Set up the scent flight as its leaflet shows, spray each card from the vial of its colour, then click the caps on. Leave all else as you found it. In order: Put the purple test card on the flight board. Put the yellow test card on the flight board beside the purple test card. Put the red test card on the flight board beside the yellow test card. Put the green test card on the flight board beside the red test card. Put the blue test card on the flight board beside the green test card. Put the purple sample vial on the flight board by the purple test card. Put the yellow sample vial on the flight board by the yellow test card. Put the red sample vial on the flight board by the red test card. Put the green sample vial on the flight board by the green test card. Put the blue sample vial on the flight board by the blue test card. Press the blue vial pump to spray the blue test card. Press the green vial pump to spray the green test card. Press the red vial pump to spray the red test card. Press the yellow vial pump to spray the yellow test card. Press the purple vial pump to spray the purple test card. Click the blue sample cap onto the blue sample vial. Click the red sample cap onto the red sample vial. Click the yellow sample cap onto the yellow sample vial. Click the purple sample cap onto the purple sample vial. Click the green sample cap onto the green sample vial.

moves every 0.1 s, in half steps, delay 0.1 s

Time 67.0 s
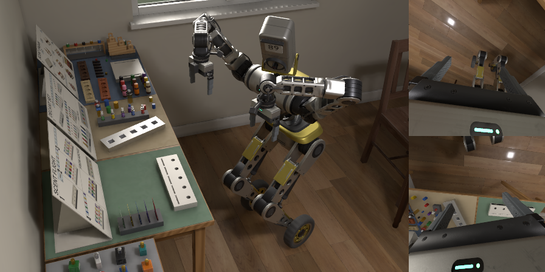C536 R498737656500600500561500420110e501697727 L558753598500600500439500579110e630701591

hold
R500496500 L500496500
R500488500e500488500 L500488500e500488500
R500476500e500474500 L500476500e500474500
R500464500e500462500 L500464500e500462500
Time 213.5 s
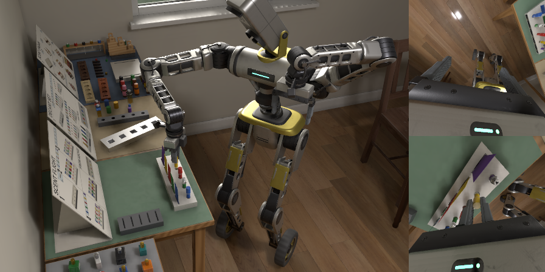C536 R473786595500600500533500595017e446719661 L574708559500600500415500553110e643657578

R500512500
R500504500500500500500
hold
R500496500
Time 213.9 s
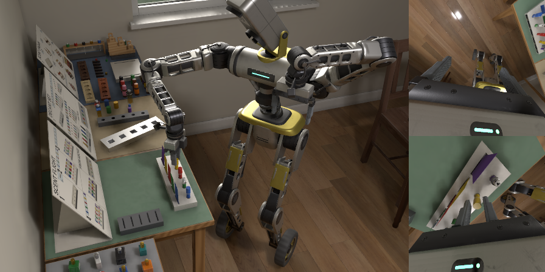C536 R473788595500600500533500595028e446720661 L574708559500600500415500553110e643657578

R500472500500502500500
R497444505500506500500
R485430526500516500500
R471432552500526500500e487462559
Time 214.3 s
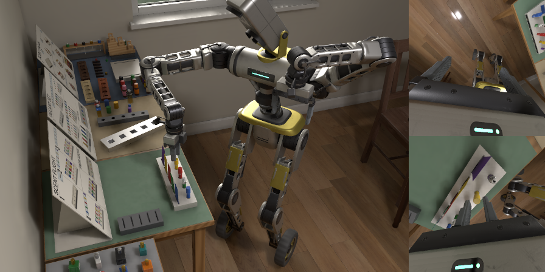C536 R472780596500600500536500593028e445718662 L574708559500600500415500553110e643657578

R457454577500530500500e489470585
R450476589500530500500
R447492594501530498500
R447498594501530498500
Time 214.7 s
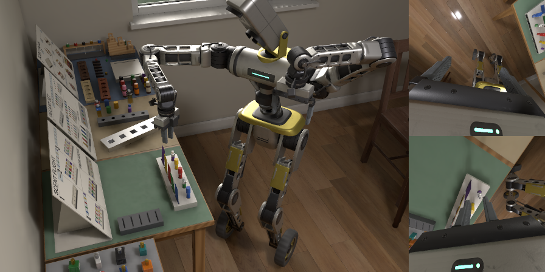C536 R463771613500600500555501584028e443712679 L574708559500600500415500553110e643657578

R448502597502530501500
R446500596502530501500
R447500594500530500500
R447500594500530500500
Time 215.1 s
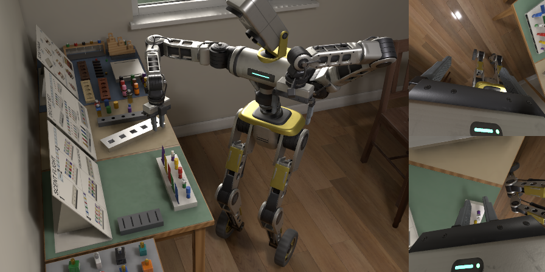C536 R451771633500600500572500569028e447711702 L574708559500600500415500553110e643657578

R446500596502530501500
R446500596502530501500
R447502594500530500500
R447500594500530500500
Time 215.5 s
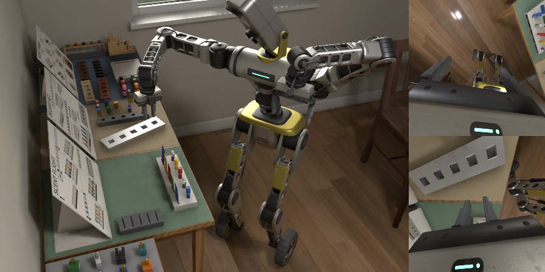C536 R440771653500600500586500551028e457710721 L574708559500600500415500553110e643657578

R446500596503530499500e544498552
R447500594502530501500e543502545
R447500594500530500500e539500536
R448500597500530500500e537498532
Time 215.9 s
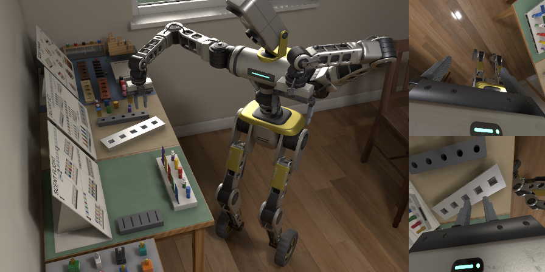C536 R429771674500600500595500531028e467709733 L574708559500600500415500553110e643657578

R446500596500530500500e528498523
R447502594502530501500e521498516
R447504594502530501500e515500511
R449508591502528501500e509504508
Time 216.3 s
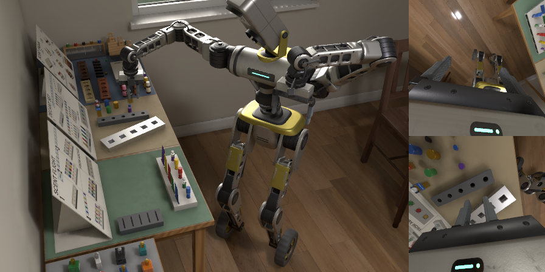C536 R417772694500600500600500509028e473709738 L574708559500600500415500553110e643657578

R458516575500524500500e502502501
R470522554500518500500e498500499
R483518530
R493512512
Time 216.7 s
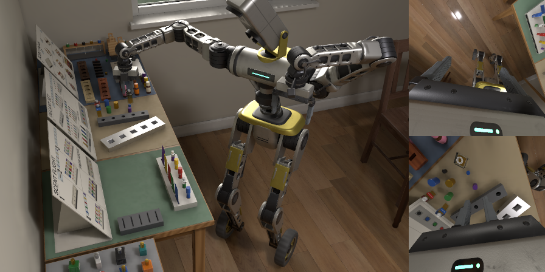C536 R409775709501600500600499493028e474709739 L574708559500600500415500553110e643657578

hold
hold
hold
R499526502
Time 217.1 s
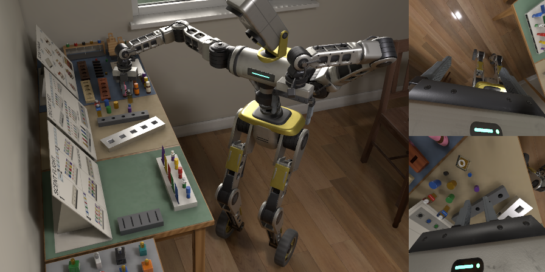C536 R409776709500600500600500493028e474709739 L574708559500600500415500553110e643657578

R498554503502502501500
R497576501
R498582499e483512486 Le502500501
R500574500
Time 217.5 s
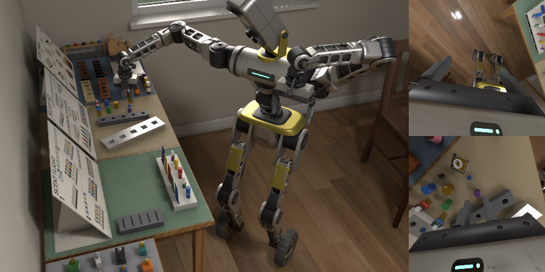C536 R409788710500600501600500493028e472710737 L574708559500600500415500553110e643657578

R500558500
R500540500
R502524501499500502472
R500510500
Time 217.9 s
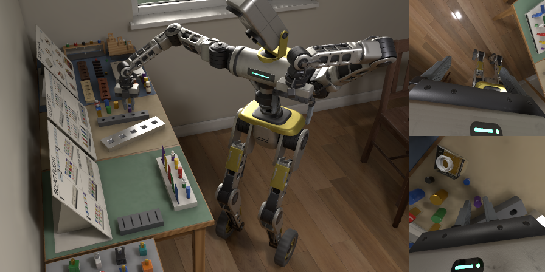C536 R409800710500600501600500493028e468711734 L574708559500600500415500553110e643657578

R500502500
hold
R500498500500498500500
R500472500500496500500
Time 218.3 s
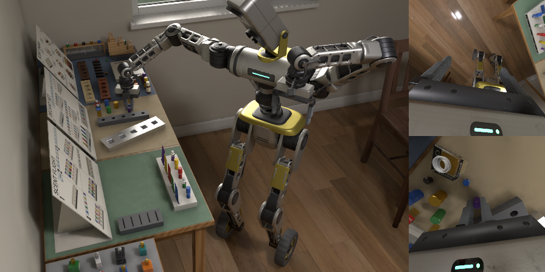C536 R409800710499600500600501493017e468711734 L574708559500600500415500553110e643657578

R500440500500490500500
R500412500501476498500e525496521
R501400498501460498500
R510400483500452500500
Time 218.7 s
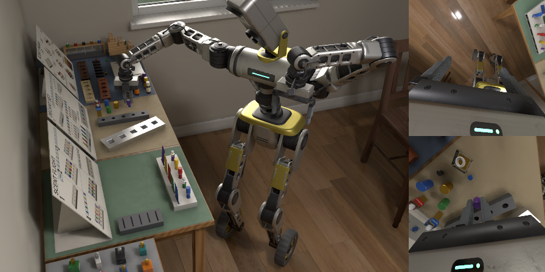C536 R409786710499600500600501506017e471710737 L574708559500600500415500553110e643657578

R522410464500452500500
R537438438501452498500
R549466417501450498500e497502498
R556486405500450500500e493508496
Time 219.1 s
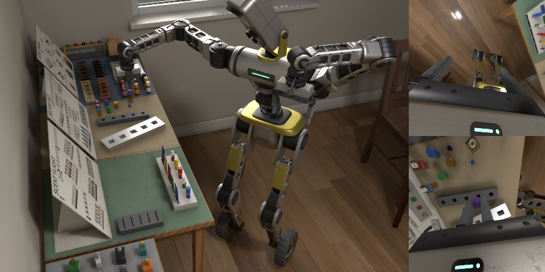C536 R414770700499600501592500540017e475708739 L574708559500600500415500553110e643657578

R557494403498452499500
R556500405499452497500
R556502405499452497500
R557500403500452500500
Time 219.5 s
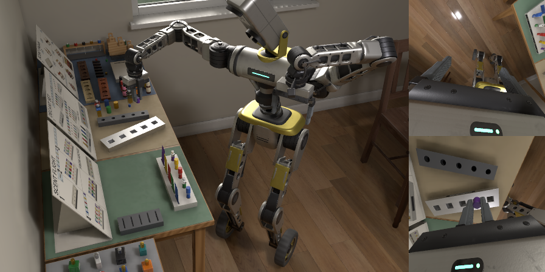C536 R426769680500600501571500570017e472709737 L574708559500600500415500553110e643657578

R557500403500452500500
R556500405498452499500
R556500405498452499500
R557500406498452499500
